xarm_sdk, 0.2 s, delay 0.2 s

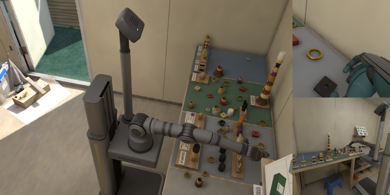R 709 76 39, -10 37 -93, 97 26 0, 28, tips 13 11 91, 13 68 91, 6 36 62. Base. Camera 318 -891 1318, -18 69 -70, 97 25 1
arm.set_servo_cartesian([708.6, 75.8, 38.6, 179.9, -22.3, 105.2])
arm.set_gripper_position(298)
arm.move_thumb(12.9, 11.2, 91.0)
arm.move_index(13.0, 67.7, 91.3)
arm.move_middle(5.6, 36.3, 61.9)
base.move(0.0, 0.0, 0.0)

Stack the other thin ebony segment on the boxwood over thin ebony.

arm.set_servo_cartesian([702.6, 91.3, 1.5, 179.9, -21.8, 105.2])
arm.set_gripper_position(276)
arm.move_thumb(13.4, 14.2, 90.5)
arm.move_index(13.5, 65.2, 91.3)
arm.move_middle(5.6, 37.1, 61.3)
